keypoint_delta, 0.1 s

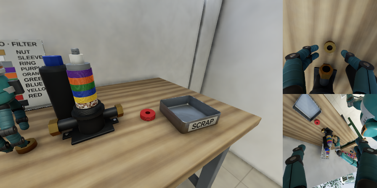R 204 -169 210, -57 82 4, -22 -11 -97, 126, tips 0 -75 146, 12 74 147, -12 74 147. L -306 200 205, 1 100 0, -56 1 83, 59, tips 0 39 146, 12 -37 146, -12 -37 147. Base. Head -12 24. Camera 251, 0 41 91, 100 0 0

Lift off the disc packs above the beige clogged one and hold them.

R500500500 L498468501513498529527498497t500509500i500491500m500491500 B500500500
